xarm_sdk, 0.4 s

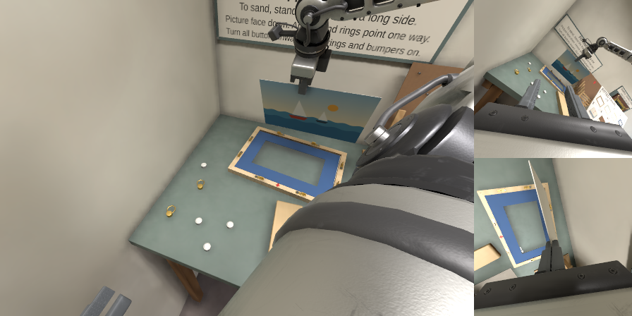R 321 -560 261, 10 -34 -93, 30 -88 36, 0. L 283 19 151, 36 -93 0, -78 -30 55, 49. Base. Head -47 46. Camera 94 -59 538, 47 -51 -72, -73 -68 0
right.set_servo_cartesian([321.2, -560.2, 261.4, 159.0, 0.8, 18.5])
right.set_gripper_position(1)
left.set_servo_cartesian([283.0, 18.5, 151.2, 90.0, -56.7, 20.8])
left.set_gripper_position(376)
base.move(0.0, 0.0, 0.0)
head.move(-47.3, 45.9)

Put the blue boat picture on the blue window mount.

right.set_servo_cartesian([331.6, -512.3, 218.9, 146.6, 1.2, 15.3])
right.set_gripper_position(0)
left.set_servo_cartesian([283.1, 18.3, 151.2, 90.0, -56.7, 20.8])
base.move(0.1, 0.0, 0.0)
